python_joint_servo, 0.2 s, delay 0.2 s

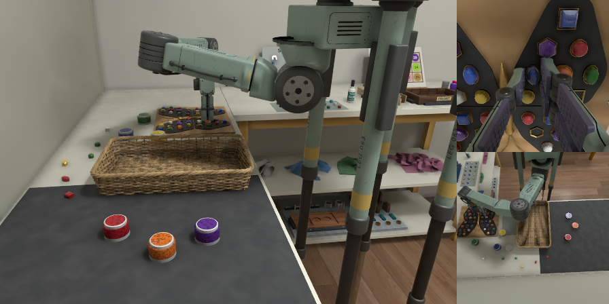R joints 22 101 94 103 80 84 61, 372 -480 34, 0 0 -100, 8 100 0, 18. Torso joints 610. Base. Camera 562 775 437, -19 -90 -40, -98 21 0
arm.servo_j([0.376, 1.756, 1.639, 1.799, 1.404, 1.466, 1.066])
arm.gripper.move(0.018)
torso.move(0.610)
base.move(0.000, 0.000, 0.000)

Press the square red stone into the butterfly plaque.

arm.servo_j([0.367, 1.786, 1.604, 1.797, 1.367, 1.494, 1.048])
arm.gripper.move(0.026)
